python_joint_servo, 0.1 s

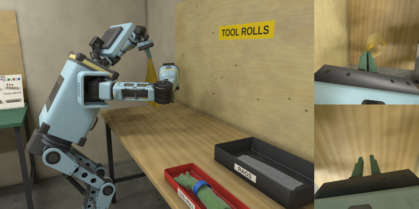R joints 116 39 -71 102 88 -100 -31, 531 -174 143, 7 8 -99, 100 4 8, 20. L joints 142 32 -65 77 105 -106 -52, 552 167 400, 20 -32 -92, -93 24 -28, 2. Torso joints 347. Base. Camera -194 -1521 501, 41 88 -24, 90 -43 -2
right.servo_j([2.032, 0.675, -1.246, 1.773, 1.532, -1.745, -0.534])
right.gripper.move(0.020)
left.servo_j([2.483, 0.565, -1.139, 1.349, 1.826, -1.848, -0.915])
left.gripper.move(0.002)
torso.move(0.347)
base.move(0.000, 0.000, 0.000)

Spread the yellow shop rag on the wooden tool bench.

left.servo_j([2.498, 0.562, -1.125, 1.337, 1.831, -1.842, -0.858])
left.gripper.move(0.001)
